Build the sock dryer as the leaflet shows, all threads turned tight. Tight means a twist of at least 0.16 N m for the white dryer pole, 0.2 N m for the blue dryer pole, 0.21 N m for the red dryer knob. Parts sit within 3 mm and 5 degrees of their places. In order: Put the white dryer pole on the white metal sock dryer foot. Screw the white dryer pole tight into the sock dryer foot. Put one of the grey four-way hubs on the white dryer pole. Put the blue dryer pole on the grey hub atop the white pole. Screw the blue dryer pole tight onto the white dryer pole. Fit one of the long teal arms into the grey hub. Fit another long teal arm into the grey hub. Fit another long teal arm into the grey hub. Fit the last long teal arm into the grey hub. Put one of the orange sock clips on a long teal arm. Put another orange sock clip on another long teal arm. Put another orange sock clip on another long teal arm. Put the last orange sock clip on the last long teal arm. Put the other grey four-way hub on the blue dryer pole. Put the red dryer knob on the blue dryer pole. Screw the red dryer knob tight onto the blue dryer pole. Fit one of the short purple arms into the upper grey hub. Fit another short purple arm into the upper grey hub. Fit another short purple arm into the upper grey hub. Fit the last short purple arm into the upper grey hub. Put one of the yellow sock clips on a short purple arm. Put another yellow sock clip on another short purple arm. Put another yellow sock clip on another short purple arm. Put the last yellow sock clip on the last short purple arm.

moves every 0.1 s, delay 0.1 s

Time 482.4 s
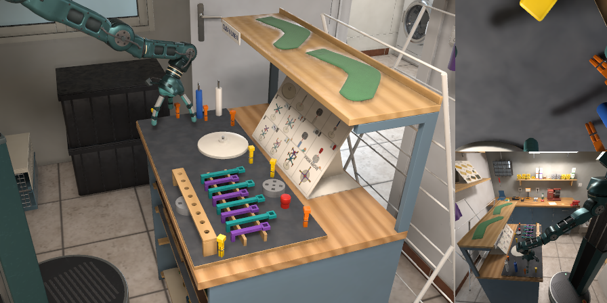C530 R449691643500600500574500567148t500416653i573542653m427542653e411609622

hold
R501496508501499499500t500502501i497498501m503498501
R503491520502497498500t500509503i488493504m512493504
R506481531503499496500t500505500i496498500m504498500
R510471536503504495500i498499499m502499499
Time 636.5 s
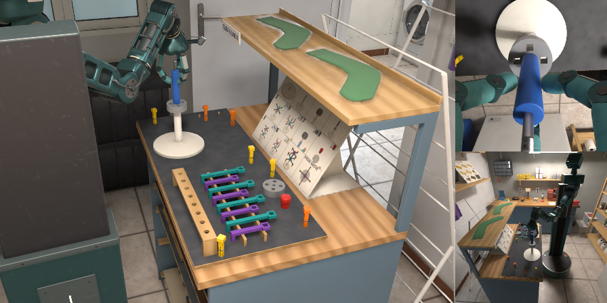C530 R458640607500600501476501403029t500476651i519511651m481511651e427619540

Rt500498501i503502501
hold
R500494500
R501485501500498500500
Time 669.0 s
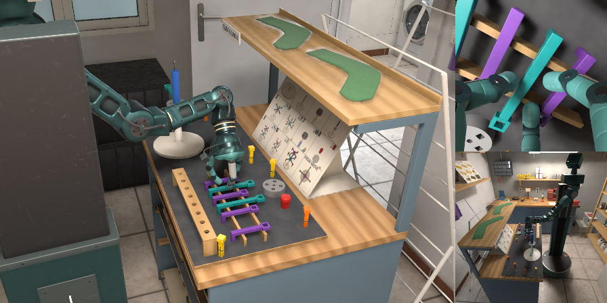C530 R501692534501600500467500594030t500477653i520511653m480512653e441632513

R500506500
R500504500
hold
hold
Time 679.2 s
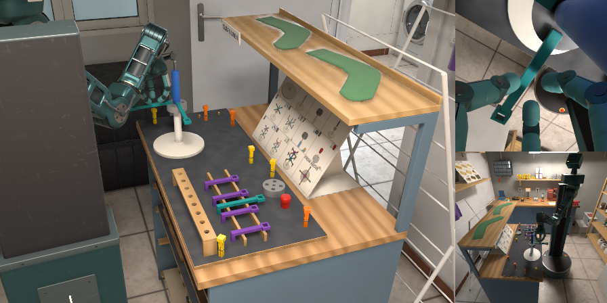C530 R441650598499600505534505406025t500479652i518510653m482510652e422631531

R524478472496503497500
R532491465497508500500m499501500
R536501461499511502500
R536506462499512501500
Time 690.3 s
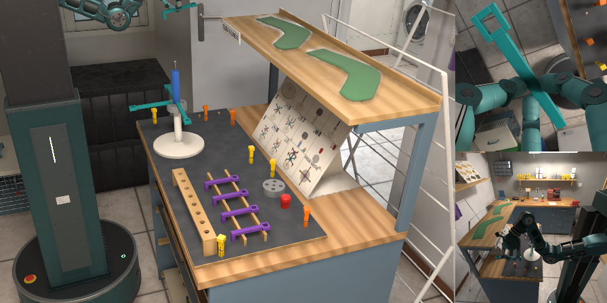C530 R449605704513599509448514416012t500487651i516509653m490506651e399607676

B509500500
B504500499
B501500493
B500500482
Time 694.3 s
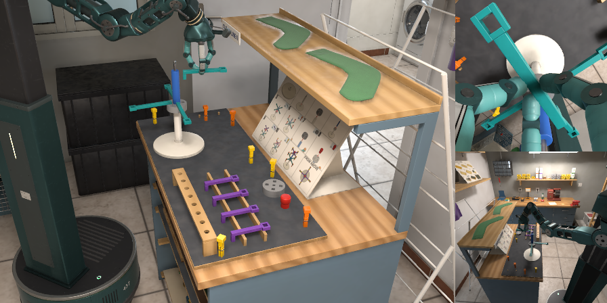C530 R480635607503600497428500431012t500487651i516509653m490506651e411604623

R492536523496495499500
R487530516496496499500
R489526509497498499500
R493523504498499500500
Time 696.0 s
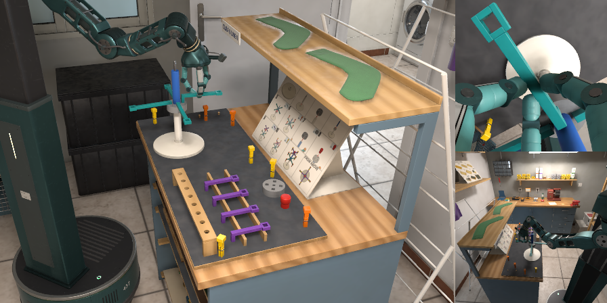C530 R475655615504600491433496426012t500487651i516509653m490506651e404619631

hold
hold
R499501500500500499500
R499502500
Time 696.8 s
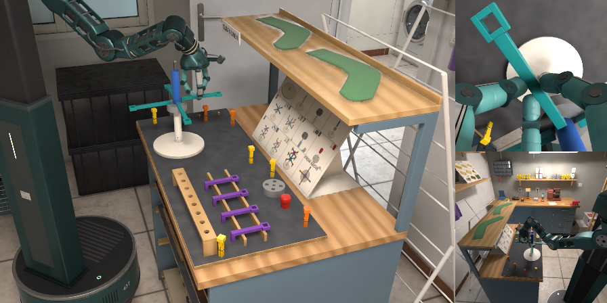C530 R475657615507599492433499426012t500487651i516509653m490506651e402621631

R500504500
R500503500
R500503500
R500503500
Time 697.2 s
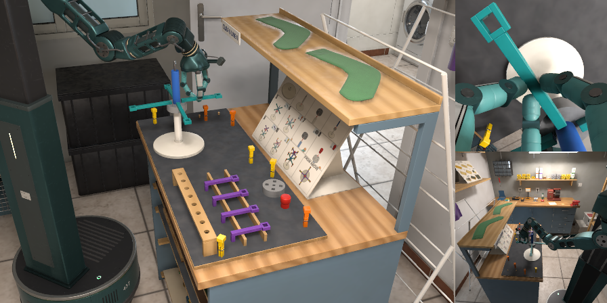C530 R475659615506599492433499426012t500487651i516509653m490506651e402621631

Rt500500499i494496497m502499499
Rt500495500i499499498m496502500
Rt500492501i502501499m492504501
Ri503501499m492505501
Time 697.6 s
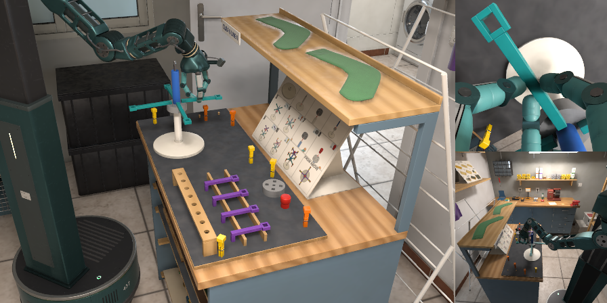C530 R475660615506599492433499426018t500482651i517510652m487508651e402622631

Rt500495501m493504501
Rt500498501m497502501
hold
Rt500501500i500500501m501500500
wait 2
R500486501500501501500t500499500
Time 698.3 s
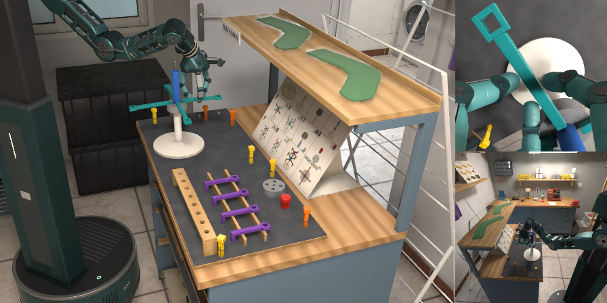C530 R475660615506599492433499426027t500479653i519511653m481511653e402622631

R501474504501502501500t500498500i502501500m498501500
R503476517504506503500
R504489532507511505500t500498500
R506505542506515504500t500497500i502501500m498501500
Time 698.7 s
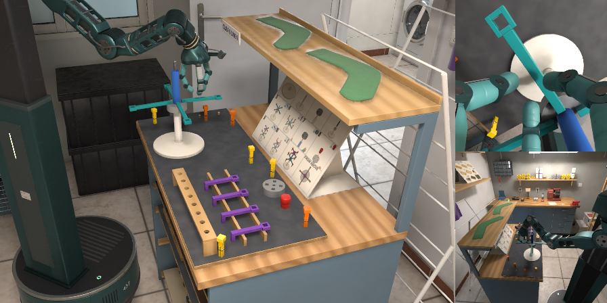C530 R476651619503600496428499430030t500477653i520512653m480512653e405619633

R507519545503516502500m498501500
R506528544501516501500t500497500i503501500m498501500
R505532542500516501500m498501500
R504534540500515500500t500498500i503502500m498501500
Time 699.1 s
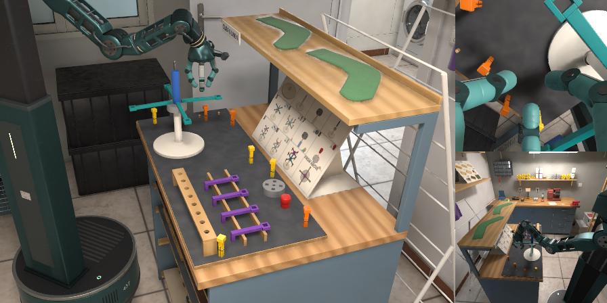C530 R478658636499600500416499446034t500474653i522513653m478513653e403623642

R503534539500514499500m498501500
R502533535500512499500
R501532530500510499500
R500528520500507499500
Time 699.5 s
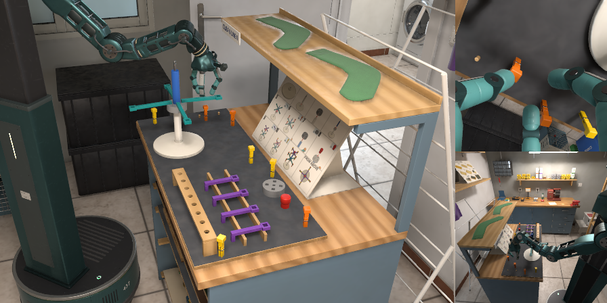C530 R479674653499600500406499467039t500472653i525514653m476514653e398631654

R500523512500504500500
R500513505
hold
hold
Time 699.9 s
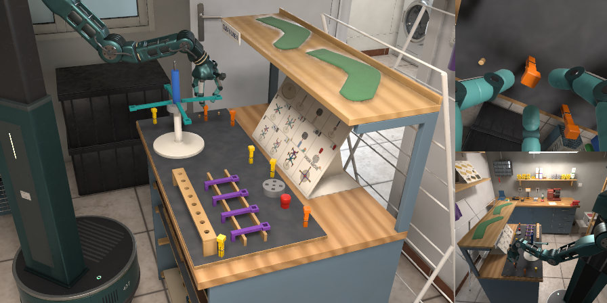C530 R479682658499600500404499472040t500472653i525514653m476514653e397632656

hold
R500506500500498499500t500502499i497498499m502499499
R500512499500497498500t500505498i493496497m506496497
R500513499t500501500i498499500m501499500
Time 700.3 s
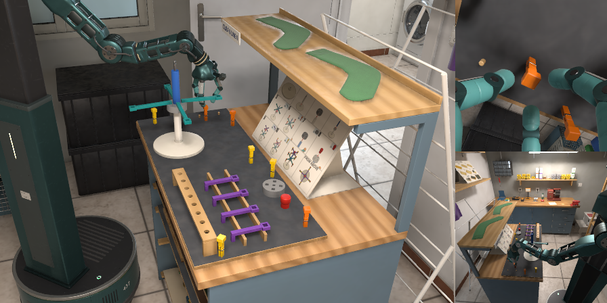C530 R479684658500600500405500470037t500473652i523514652m477513652e396632655

R500510500500499500500t500503500i496498499m504498499
R500507500t500505499i494497498m506497498
R500504500t500500501i499500500m500500501
Rt500498501i503502502
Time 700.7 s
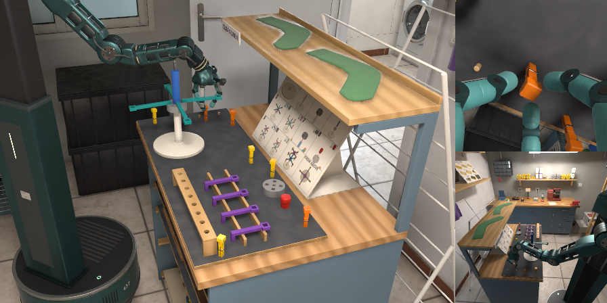C530 R479687658500600500405500469028t500477652i519511651m481511651e396632655

Ri504502502m496502502
Rt500502500i500500501m501500501
Rt500505500i496498500m504498500
Rt500505500
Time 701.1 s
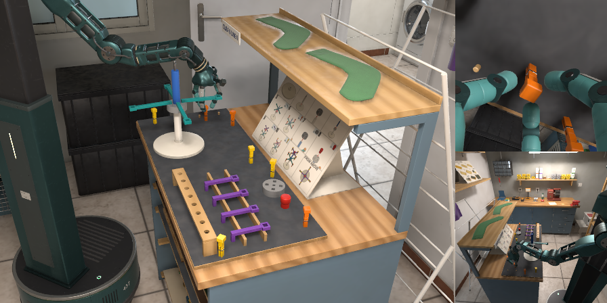C530 R479688658500600500405500469030t500477652i520512653m480512653e396632655

Rt500505500i496497500m504497500
Rt500505500i496497500m504498500
Rt500505500i496497500m504498500
Rt500505500i500500499m500500499
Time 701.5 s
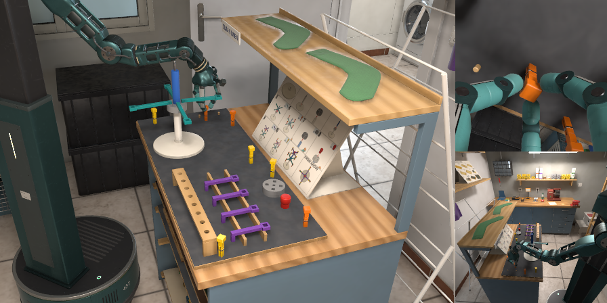C530 R479688658500600500405500469020t500482652i516509653m484509653e396632655

Rt500502499i496498498m504498498
Rt500504497i491495496m508495496
Rt500504497i490494495m510494495
hold
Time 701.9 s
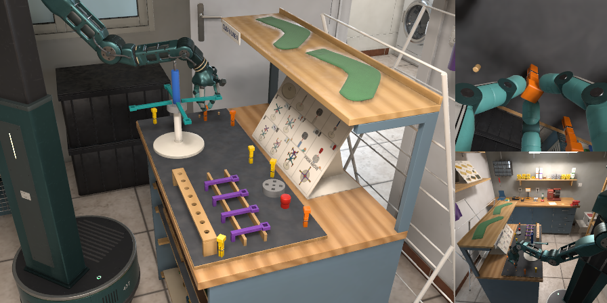C530 R479688658500600500405500469016t500485652i515509652m485509652e396632655

Rm509495496
Ri491496496m509496496
Ri491496496
Ri491496496
R500498500i491496496
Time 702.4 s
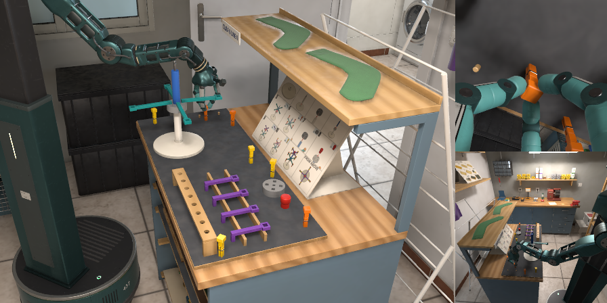C530 R479688658500600500405500469016t500486651i515509652m485509652e396632655

R499485499
R496471498
R490460494
R483456490
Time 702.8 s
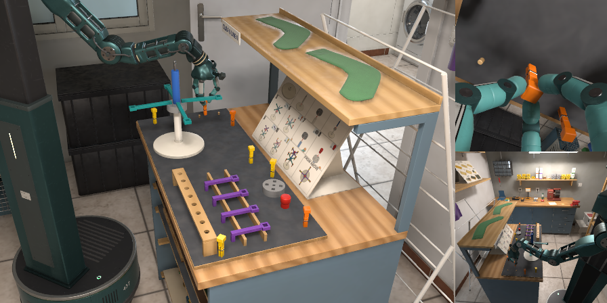C530 R478680657501600500405501468016t500486651i515509652m485509652e396633655

R478453487i491496496m509496496
R475453487500501501500i491496496m509496496
R473454486500502501500i491496496m510496496
R471455486i491497496m510496496
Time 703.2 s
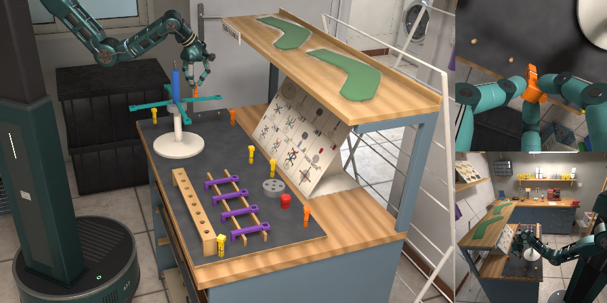C530 R467658651501600500405501470016t500486651i515509652m485509652e394634652

R469456485500502500500i491497496m509496496
R468459485500502499500i491497496m509496496
R466469486499500500500i490497496m509496496
R467481488498499501500i490497496m510496496
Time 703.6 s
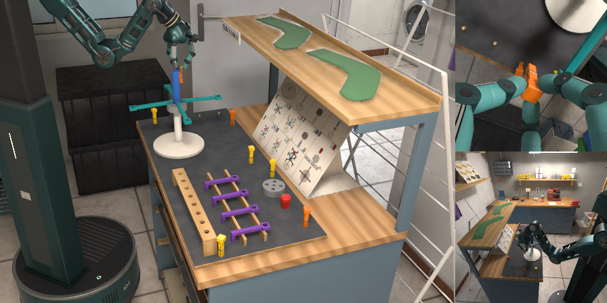C530 R454641645503600499404503472016t500486651i515509652m485509652e393634648

R476498492498498503500i490497496m510497496
R488510496498498504500i490497496m510497496
R496510498i490497496m510497496
R499504500500500502500t500503499i490497496m510497496
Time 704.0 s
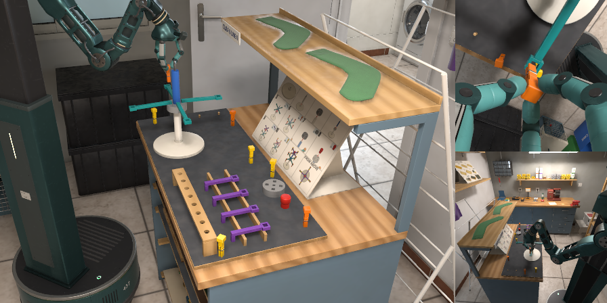C530 R447643642500600497405499470016t500486651i515509652m485509652e390636647

Ri490497496m510497496
R500500500i490497496m510497496
Ri490497495m510497495
R499502500499499501500i490497495m510497495
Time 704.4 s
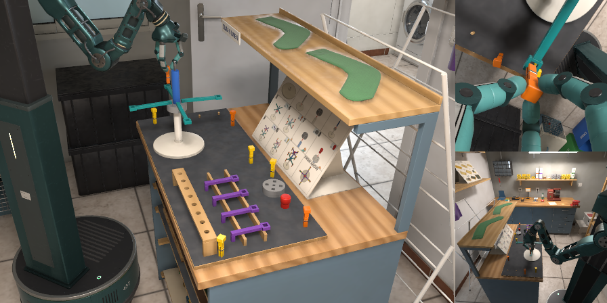C530 R447643642499600497405498470016t500486652i515509652m485509652e390636647

R498504500499499502500i490497496m510497496
R498505500i490497496m510497496
R499504500i490497496m510497496
R500504499i490497496m510497496
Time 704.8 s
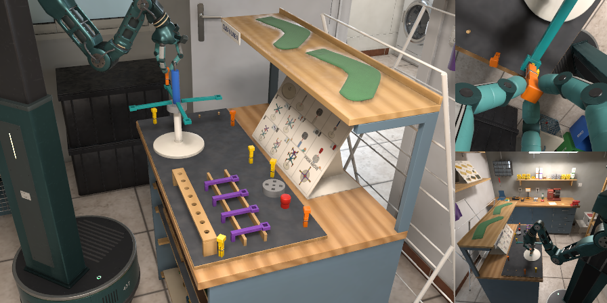C530 R446645642497600496405496469016t500486652i515509652m485509652e390637648

R500504499i490497496m510497496
R500504500i489497496m510497496
R500504500i489497496m510497496
Ri490497496m510497496
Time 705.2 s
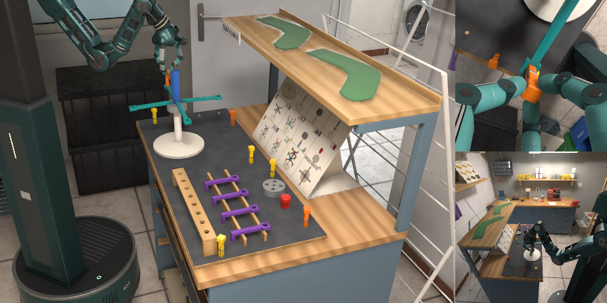C530 R446646642497600496405496469016t500486652i515509652m485509652e389637648

Ri490498495m510497496
Rt500502499i490498495m510497496
Ri490498495m510497496
R500501500i490498496m510497496
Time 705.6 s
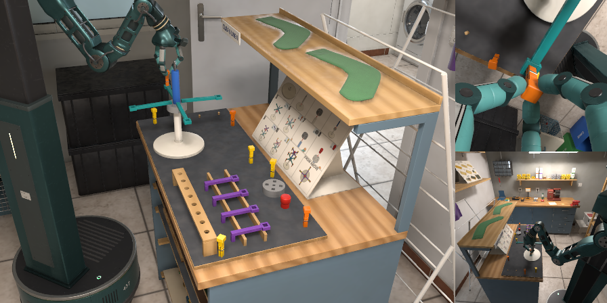C530 R446646642497600496405496469016t500485652i515509652m485509652e389638648

R500506500i490498496m510497496
R500512500i490498496m510497496
R500515500i489498496m510497496
R499516500i489498496m510497496
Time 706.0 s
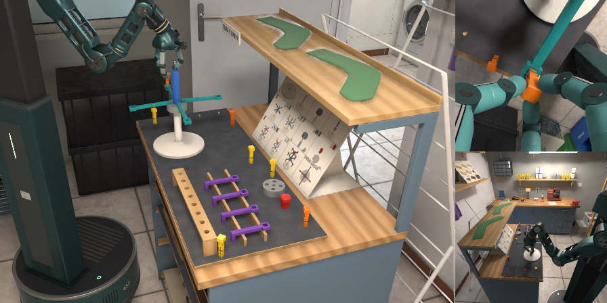C530 R447651642497600496405496469016t500485652i515509652m485509652e386639648

R499514500i489498496m510497496
R500511500i489498496m510497496
R500508500i489498496m510497496
R500507500i489498495m510497495
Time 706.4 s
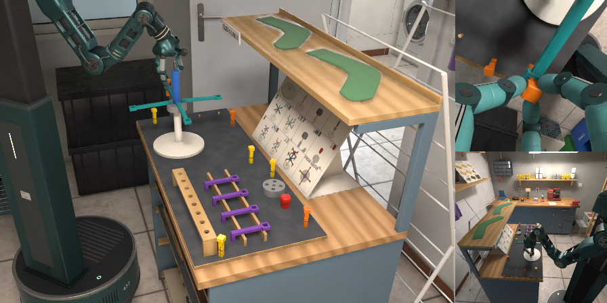C530 R446656642497600496405496469016t500485652i515509652m485509652e383641649

R500505499i489498495m510497495
Ri492498497m508498497
R500501500t500501500i497500499m503499499
Rt500499500i501500500m499500500
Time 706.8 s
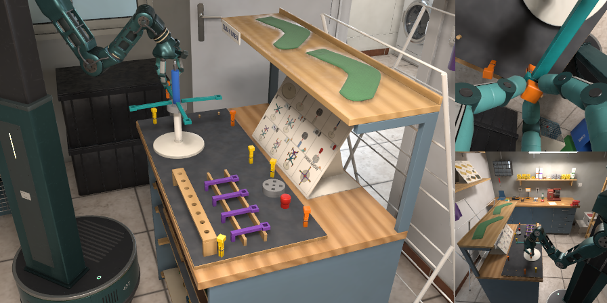C530 R446657642497600496405496469017t500485652i515509652m484509652e382642649

Rt500498500i501501500m499501500
Rt500498500i502501500m499501500
Rt500497500i502501500m498501500
Rt500494500i505503500m496502499
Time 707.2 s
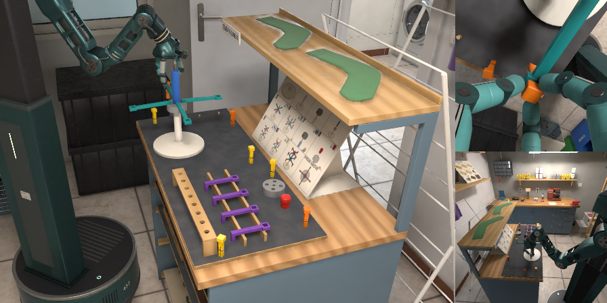C530 R446657642497600496405496469021t500483652i516509652m482510653e382642649

Rt500494500i506503500
Ri506503500m498501500
hold
Ri503502501
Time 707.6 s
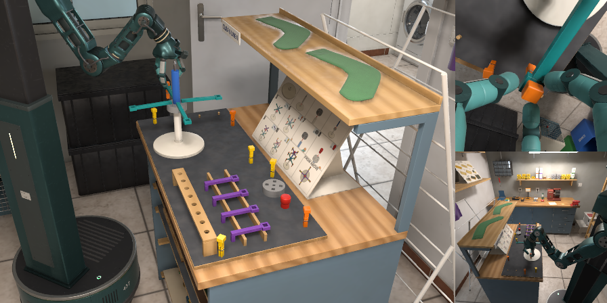C530 R446657642497600496405496469031t500477652i522513652m479512652e382642649

Ri500500501
Ri499499500
Ri498499500
hold
R500497500t500498500m499500500
R501486501500499500500
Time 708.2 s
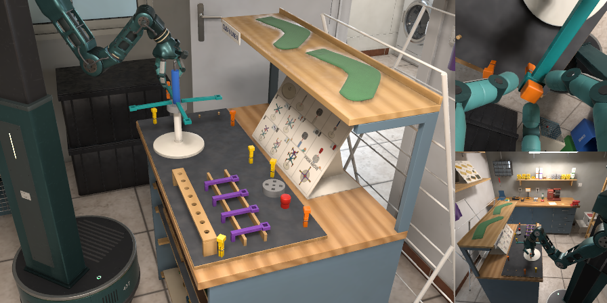C530 R446657642497600496405496469031t500477652i521512653m479512652e382641649

R504475505500498499500t500498500i501501500m498501500
R513478517501492498500
R521492528502486497500t500498500i502501500m498501500
R521514534503485498500
